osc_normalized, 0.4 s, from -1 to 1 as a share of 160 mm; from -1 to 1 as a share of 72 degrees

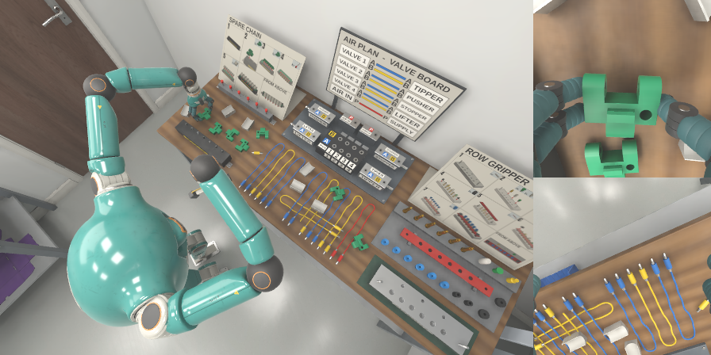R 372 11 1088, 0 0 -100, 0 100 0, 126, tips 0 -75 146, 12 74 147, -12 74 147. L 450 502 899, 0 -1 -100, 97 22 0, 49, tips 0 33 145, 12 -33 147, -12 -34 147. Base. Camera 417 -300 1905, 12 34 -93, 88 -47 -6

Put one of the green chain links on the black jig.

[0.000, 0.000, 0.000, 0.000, 0.000, 0.000, -1.00, 0.000, 0.000, 0.000, 0.000, 0.000, 0.000, 0.000, 0.000, 0.000, -0.377, -0.094, 0.265, -0.004, 0.004, 0.071, 0.45, 0.000, 0.000, 0.000, 0.000, 0.000, 0.000, 0.000, 0.001, -0.006, 0.000, 0.000, 0.000]
